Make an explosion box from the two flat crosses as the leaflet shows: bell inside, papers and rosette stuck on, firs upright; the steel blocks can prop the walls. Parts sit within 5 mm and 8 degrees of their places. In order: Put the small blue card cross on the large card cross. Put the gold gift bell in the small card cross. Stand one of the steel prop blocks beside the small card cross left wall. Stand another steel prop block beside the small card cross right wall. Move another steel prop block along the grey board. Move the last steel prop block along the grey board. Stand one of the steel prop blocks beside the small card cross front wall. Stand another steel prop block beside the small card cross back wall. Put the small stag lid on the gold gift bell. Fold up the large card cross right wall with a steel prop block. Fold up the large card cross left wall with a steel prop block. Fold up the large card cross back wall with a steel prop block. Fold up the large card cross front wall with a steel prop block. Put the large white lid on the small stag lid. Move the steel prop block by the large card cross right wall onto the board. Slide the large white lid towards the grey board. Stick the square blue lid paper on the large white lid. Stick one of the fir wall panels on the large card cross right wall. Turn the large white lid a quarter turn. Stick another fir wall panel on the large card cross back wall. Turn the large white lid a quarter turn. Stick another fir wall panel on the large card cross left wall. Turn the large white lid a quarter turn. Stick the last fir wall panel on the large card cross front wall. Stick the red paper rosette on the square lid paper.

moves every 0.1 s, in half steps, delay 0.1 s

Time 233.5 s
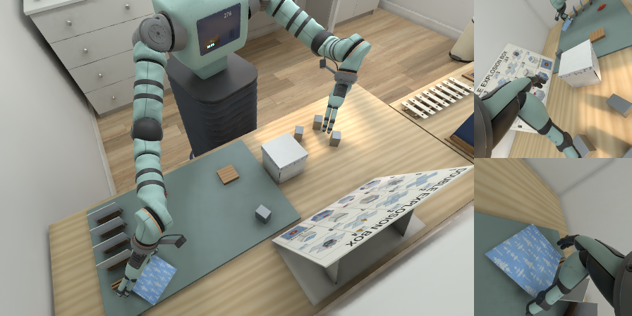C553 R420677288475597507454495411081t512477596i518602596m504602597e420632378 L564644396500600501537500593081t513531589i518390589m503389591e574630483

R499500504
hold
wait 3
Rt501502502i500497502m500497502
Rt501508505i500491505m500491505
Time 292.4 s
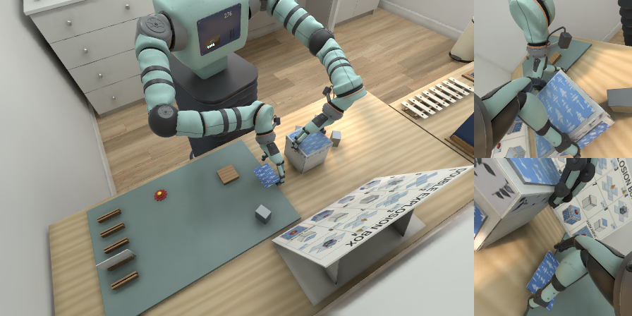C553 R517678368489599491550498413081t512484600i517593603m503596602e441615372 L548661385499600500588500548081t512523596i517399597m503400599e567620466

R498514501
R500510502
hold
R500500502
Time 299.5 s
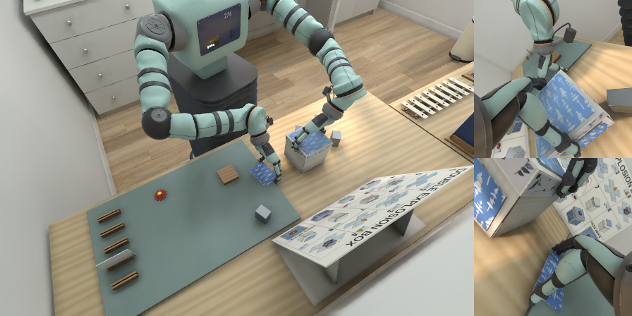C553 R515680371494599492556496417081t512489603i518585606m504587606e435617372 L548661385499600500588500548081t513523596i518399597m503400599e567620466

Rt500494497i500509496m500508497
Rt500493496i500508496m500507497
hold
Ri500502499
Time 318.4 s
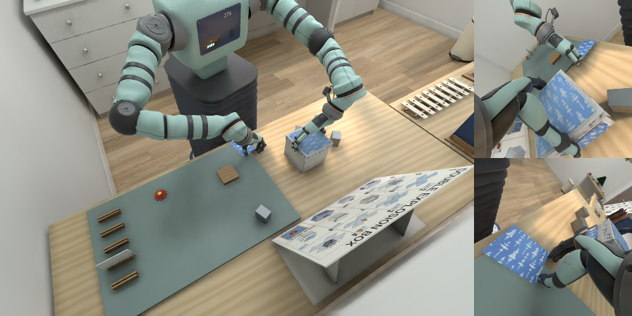C553 R500680392491599493587511548036t513515604i518563605m503564605e418608369 L548661385499600500588500548081t513523596i517399596m504399598e567619466

R498492508t500490500i500509500m500508500
R502486499t500483500i500514500m500513500
R504476499t500481500i500517500m500517500
R501470502500502500500t500482499i500514500m500518500
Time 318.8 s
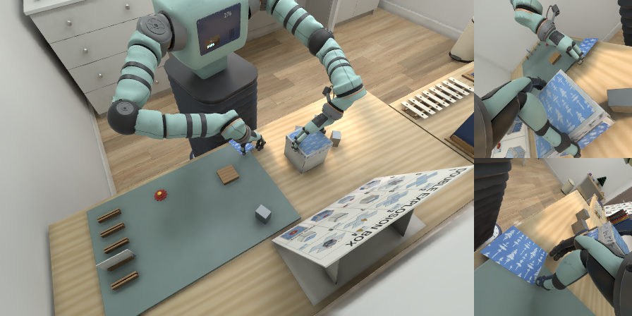C553 R500679393491599494587511548051t513507605i518571605m503571605e417607369 L548661385500600500588500548081t513523596i517399596m504399598e567619466

R499476506500514498500t500484496i500517496m500518497
R498488510499528496500t500485494i500516494m500517495
R495496513499536494500t499490495i500512494m500511495
R495496513499540494500t500494496
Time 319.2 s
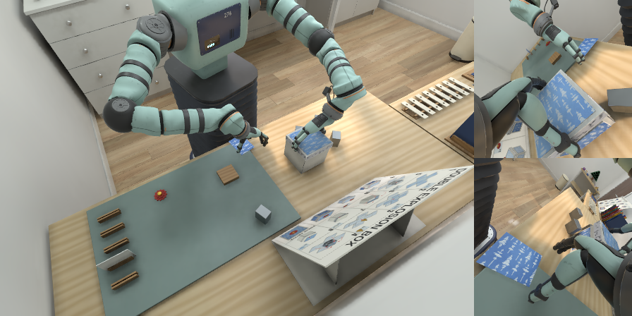C553 R500675394492600494592510538081t513487602i518591603m503593603e415605369 L548661385500600500588500548081t513523596i517399596m504399598e567619466

R494498515497540493500 Lm499501501
R494500517497540493500t500499499
R494498517497540493500
R494498515497540495500
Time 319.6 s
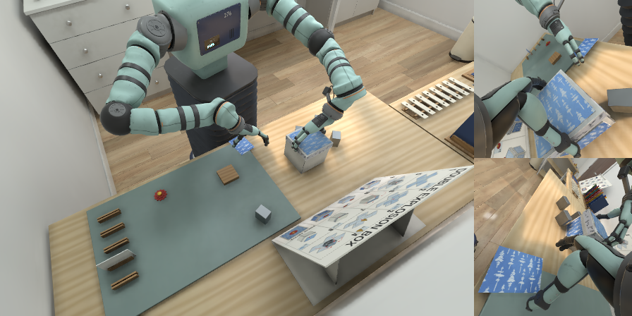C553 R499675396495600495599505509081t513481598i518598599m503598600e411610371 L548661385500600500588500548081t513523596i517399596m503399598e567619466

R496498516497540495500
R496496516495540495500
R494498517495540495500e514536509
R494498517495540495500
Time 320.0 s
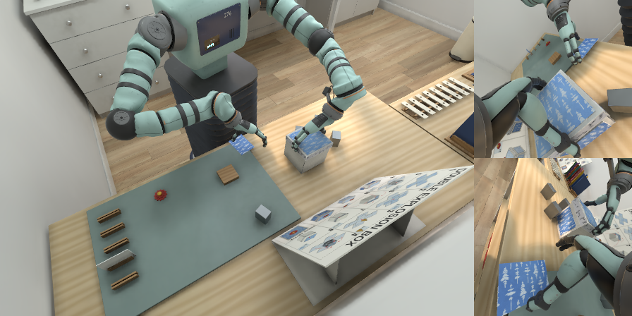C553 R498675399498600494598501478081t513481598i518598599m503598600e411618373 L548661385500600500588500548081t513523596i517399596m503399599e567619466

R496498518495540497500
R496498518495540497500
R496498518494540499500
R494498517494540499500
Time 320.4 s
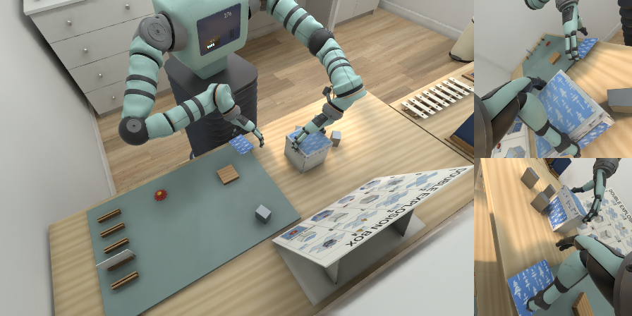C553 R497675402499600491586496450081t513481598i518598599m503598600e415627376 L548661385500600500588500548081t513523596i517399596m503399599e567620466

R496498518492540498500
R496500516492538500500
R497502514494528501500
R498504510498516501500e515528522
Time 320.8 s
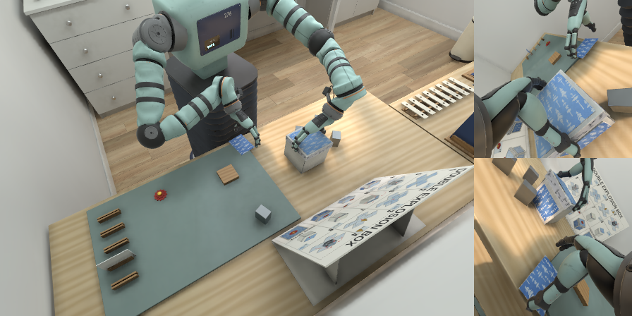C553 R496675405497599487567492426081t513481598i518598599m503598600e422641384 L548661385500600500588500548081t513523596i517399596m503399599e567620466

R499508506500508502500e508508508
R499508504
hold
R498500501
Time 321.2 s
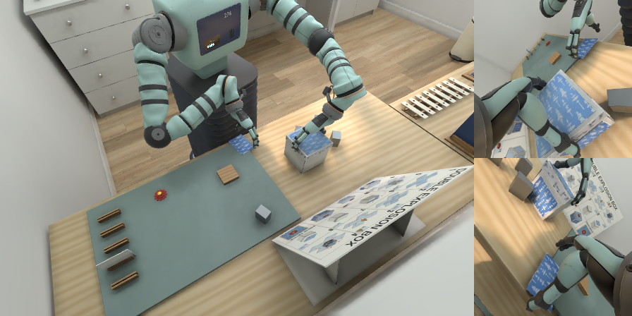C553 R496676406496599486561492421081t513481598i518598599m503598600e423645387 L548661385500600500588500548081t513523596i517399596m503399599e567619466

hold
R500498502
Li501503502m501501500
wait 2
R498506501
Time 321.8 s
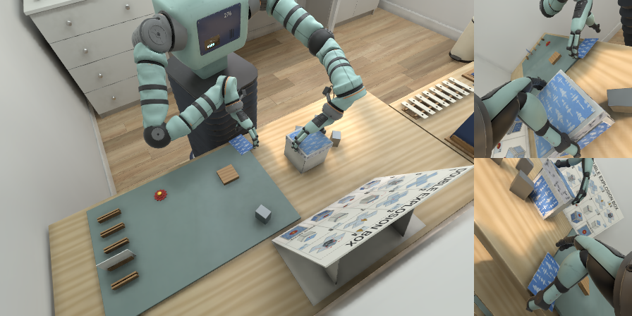C553 R496677406496599486561492421081t513481598i518598599m503598600e423645387 L548661385500600500588500548081t513523596i518399596m504400598e567619466

R496514501500500498500
R496516501
R496516501500500498500
R498514501
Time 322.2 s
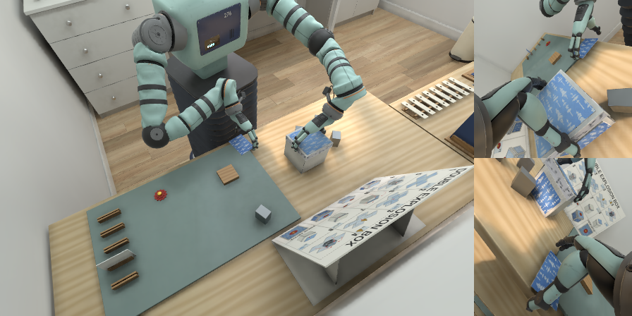C553 R495680406497599486561491421081t513481598i518598599m503598600e422644387 L548661385499600500588500548081t513523596i518399597m504400598e567619466

R498512501
hold
R500500502
hold
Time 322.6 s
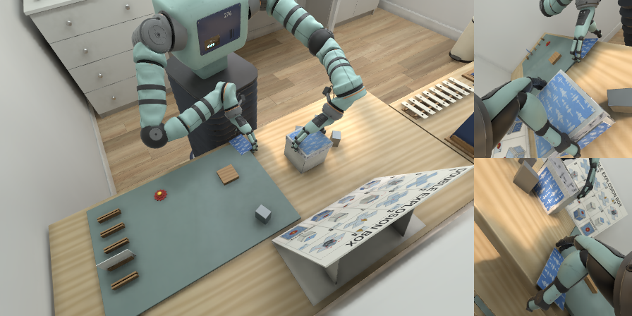C553 R495683406497599487561491421081t513481598i518598599m503598600e421644387 L548661385499600500588500548081t513523596i518399597m504400598e567619466

Rt500505503i500495503m500494503
Rt500510506i500490506m500489505
Ri500489506m500488505
Ri500489504m500489503
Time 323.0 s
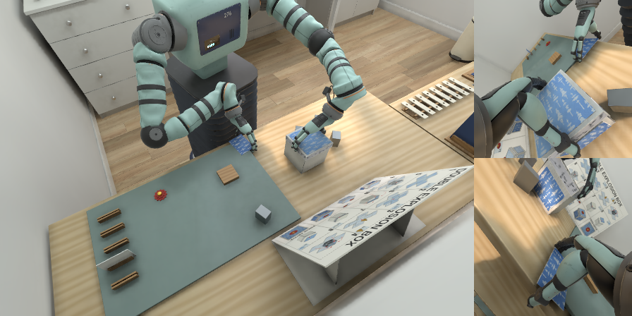C553 R495683406497599487561491421081t513486602i518593603m503591604e421644387 L548661385499600500588500548081t513523596i518399597m504400598e567619466

Rt500505502i500495502m500497501
Rt500501500i500501500
Rt500506501i500499500m500499500
Rt500505502
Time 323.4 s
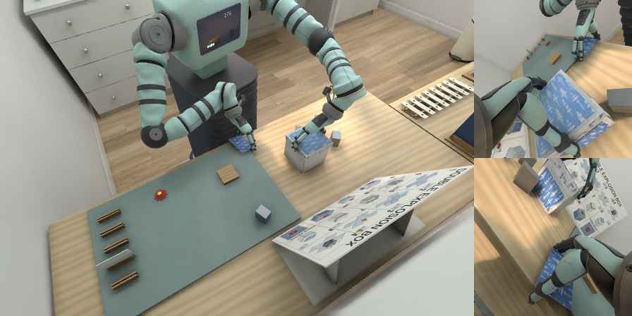C553 R495683406497599486561491421081t512488603i518589604m503587605e421644387 L548661385499600500588500548081t513523596i518399597m504400598e567619466

Rt500508502i500496501m500497500
Rt500507503m500496501
hold
hold
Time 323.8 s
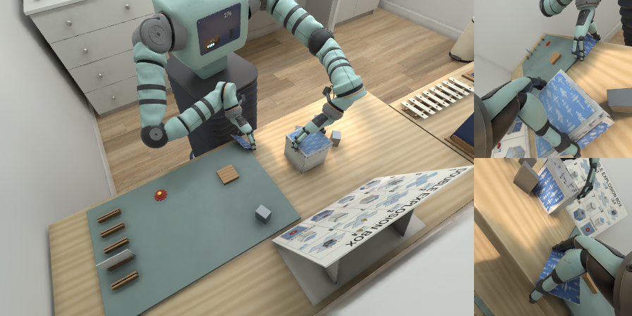C553 R495683406497599486561491421081t513489603i518587605m503586605e421644387 L548661385499600500588500548081t513523596i518399597m504400598e567619466

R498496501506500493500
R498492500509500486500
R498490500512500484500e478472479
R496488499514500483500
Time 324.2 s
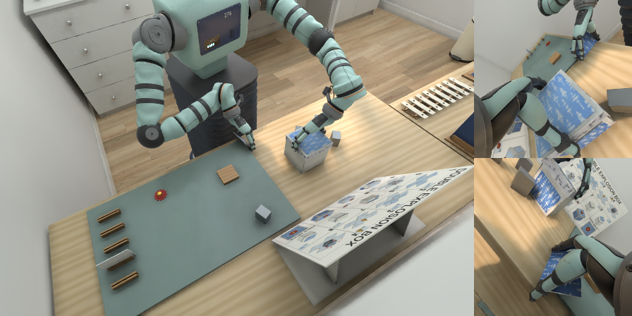C553 R495682406504600491560490421080t513492604i518583606m503586606e419642385 L548661385499600500588500548081t513523596i518399597m504400598e567619466

R496490499514500483500i500502500m500498500
R496490499515500481500m500497500
R496490499515500481500i500501500
R496492499515500481500m500496500
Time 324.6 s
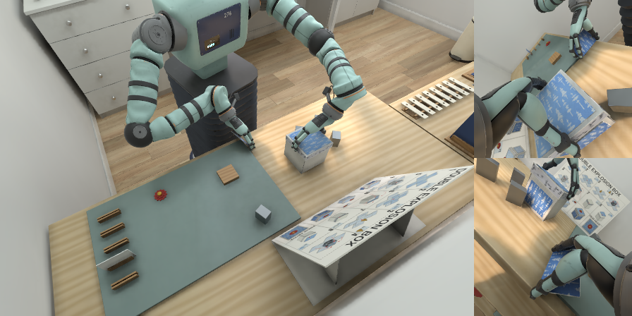C553 R495680406518598502559491420078t513494605i518583606m503585606e412637382 L548661385499600500588500548081t513523596i518399597m504400598e567619466

R496492499515500479500
R496490499515500479500t500503501i500499500e463472491
R495492497517500479500
R496494493517500479500i500499500
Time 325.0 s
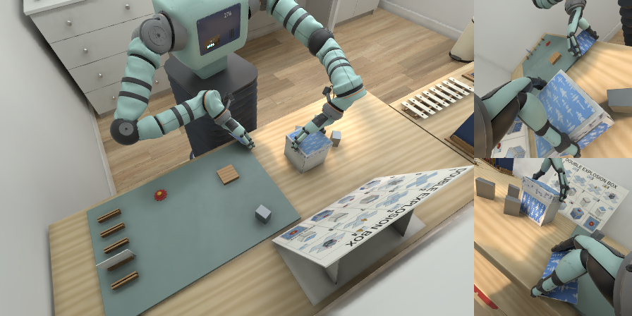C553 R494679406533594513558491419073t513496605i518582607m503581606e404632381 L548661385499600500588500548081t513523596i518399597m504400598e567620466

R498494489515500481500t500501500
R499496487515500481500
R497496485515500479500
R497496485515500479500m500499500
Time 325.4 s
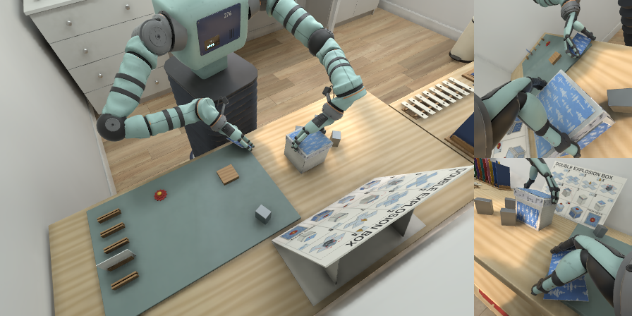C553 R494678403546585524557493418069t513498605i518578607m503581606e396627382 L548661385499600500588500548081t513523596i518399597m504400598e567620466

R497496485515500481500i500503499
R499498487512500482500t500501500
R500498492507500489500
hold
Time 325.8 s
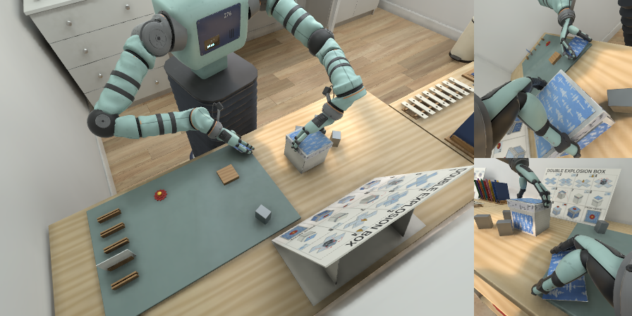C553 R494678400557576532556493417068t513498605i518578607m503581606e389625384 L548661385499600500588500548081t513523596i518399597m504400598e567620466

Ri500503499
Rt500497499i500505498m500503500
Ri500506498
Rm500504499
hold
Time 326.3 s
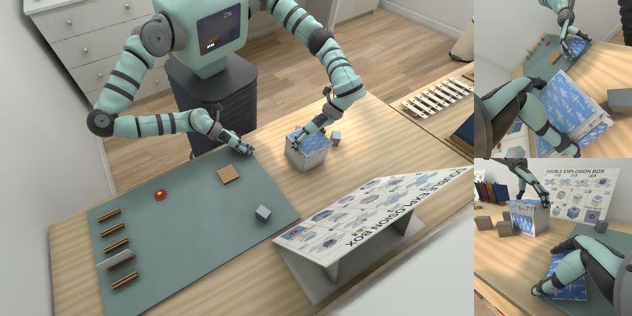C553 R494677400557575532556493417072t513497605i518579607m503583606e388625384 L548661385500600500588500548081t513523596i518399597m504400598e567620466

hold
Ri500499500m501501500
Ri500503498 Lt501499500i499503501m499501500
Ri500499499m501500500
Ri500506498m500499500
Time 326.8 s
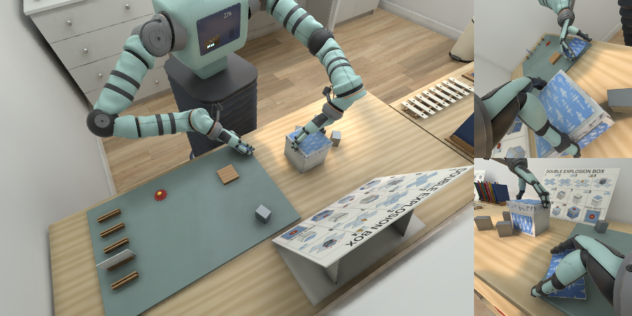C553 R494677400557575532556493417073t513496604i517578607m504585605e388625384 L548661385500600500588500548081t513523596i518399597m504400598e567620466

Rt500496499i500510497m500503500
R500500502t500491497i500518493m500510498
Rt500488496i501522490m500515496
R496484501i500514493m500513495
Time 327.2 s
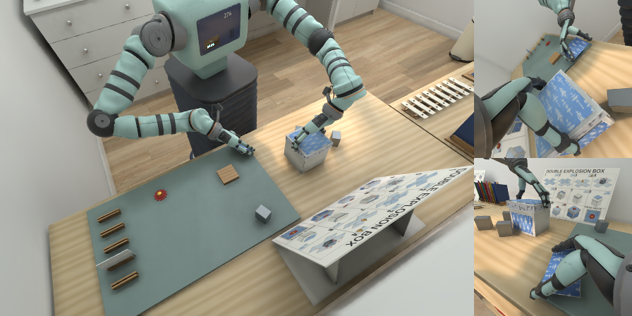C553 R494678400557575532556493417081t513491603i517586605m504590604e388625384 L548661385500600500588500548081t513522596i517399596m503399598e567620466

R490466498t500498500i500496501m500503499e497466487
R489460493499492504500t500508503i500490503e499446479
R492464492496480509500m500498501e504434474 Lt499501500i500504503m500501501
R495476495492464515500t500506502i500497500m500499500e520424468
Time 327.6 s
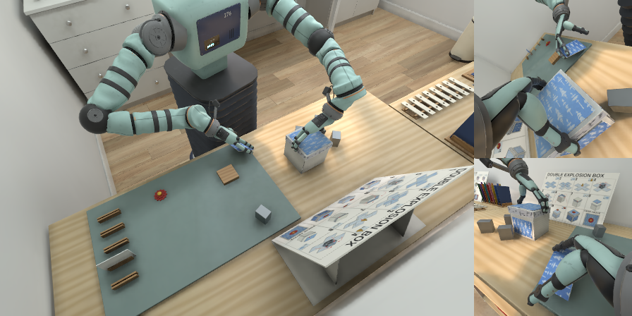C553 R492672399554577534560494420081t513488603i517584606m504597602e387619382 L548661385500600500588500548081t513522596i517399596m503399598e567619466

R500488498490452518500e537420463
R503492497485446519500i500502499
R503494497483446519500
R502496499482446516500
